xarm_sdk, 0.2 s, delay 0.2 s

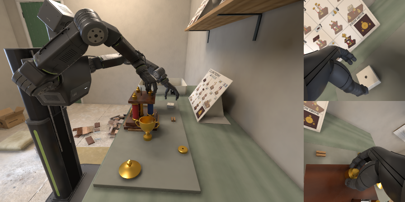R 514 18 196, 0 0 -100, 77 -64 0, 24, tips 12 20 104, 20 57 105, 4 57 105, -9 36 47, -18 35 42. L 646 240 82, -1 -9 -100, -99 16 0, 63, tips 12 -1 105, 20 -77 105, 5 -77 106, -8 -34 56, -18 -33 50. Base. Camera 567 -709 440, -6 93 -37, 100 6 0
right.set_servo_cartesian([513.9, 17.7, 196.2, -180.0, 0.0, 50.1])
right.set_gripper_position(254)
right.move_thumb(11.9, 20.2, 104.3)
right.move_index(19.8, 57.0, 104.9)
right.move_middle(4.3, 56.8, 104.7)
right.move_ring(-9.0, 36.2, 46.9)
right.move_little(-18.4, 35.3, 42.5)
left.set_servo_cartesian([646.3, 239.7, 81.6, -179.8, -4.9, -99.4])
left.set_gripper_position(669)
left.move_thumb(12.5, -1.2, 104.7)
left.move_index(19.6, -77.3, 105.4)
left.move_middle(4.9, -77.2, 105.6)
left.move_ring(-8.0, -34.0, 55.6)
left.move_little(-18.1, -33.0, 49.8)
base.move(0.0, 0.0, 0.0)

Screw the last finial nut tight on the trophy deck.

right.set_servo_cartesian([512.2, 17.9, 195.7, -179.6, -0.2, 110.7])
right.set_gripper_position(316)
right.move_thumb(11.7, 17.6, 104.3)
right.move_index(19.8, 60.0, 104.9)
right.move_middle(4.3, 60.0, 104.7)
right.move_ring(-9.0, 36.2, 47.9)
right.move_little(-18.4, 34.3, 43.5)
left.set_servo_cartesian([646.2, 238.7, 82.0, -179.8, -4.9, -99.4])
left.set_gripper_position(666)
left.move_thumb(12.5, -1.3, 104.7)
left.move_index(19.6, -77.5, 105.4)
left.move_middle(4.9, -76.6, 105.6)
left.move_ring(-8.0, -34.0, 54.8)
left.move_little(-17.3, -33.3, 49.8)
base.move(0.0, -0.1, 0.0)
